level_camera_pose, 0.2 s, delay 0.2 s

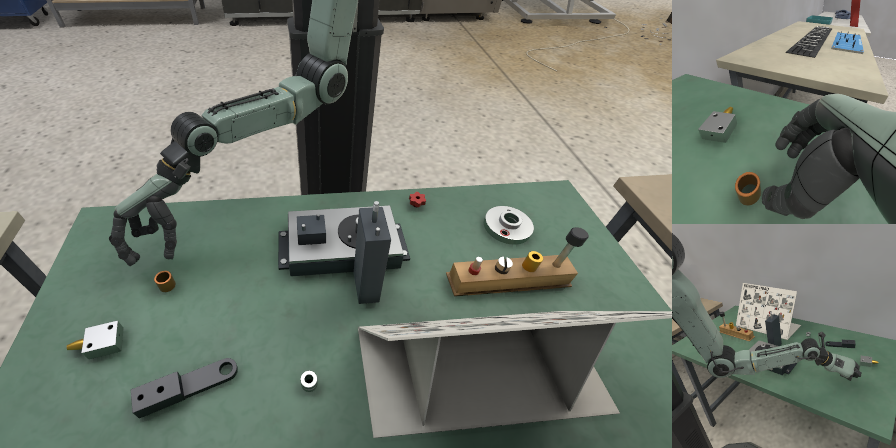R -373 616 482, 8 86 -51, -99 0 -15, 51, tips 19 21 149, 31 91 150, 8 92 150, -13 48 80. Base. Camera 677, 1 73 68, 100 -2 0
R407654370508586449401500485051t500500500i500500500m500500500r500500500 B500500500

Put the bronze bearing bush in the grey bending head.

R410660364508586449401500485052m501500500r500500501
